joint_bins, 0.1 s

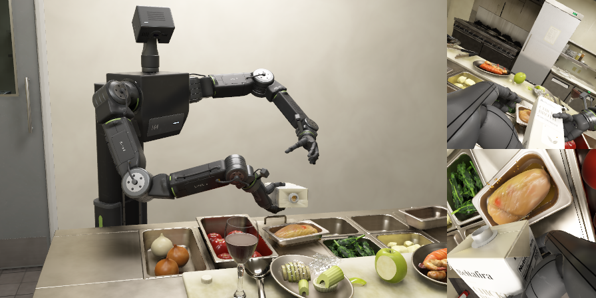R joints 32 15 -30 87 56 -65 134, 595 1 117, 36 93 -6, 12 -11 -99, 54, tips 12 6 104, 17 72 105, 4 73 106, -11 74 102, -24 66 91. L joints 104 54 -139 83 -153 -44 -47, 556 204 209, -24 -90 -37, -97 26 0, 81, tips 12 11 103, 17 -89 104, 3 -90 105, -11 -90 102, -24 -88 86. Torso joints 842. Camera 1177 -1268 572, -52 82 -22, 84 54 2

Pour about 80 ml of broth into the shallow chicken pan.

128 127 129 125 132 128 126 123 128 128 128 128 128 128 128 128 128 128 128 128 128 128 128 128 128 128 128 128 128 128 255 128 128 128 128 128 128 128 128 128 128 128 128 128 128 128 128
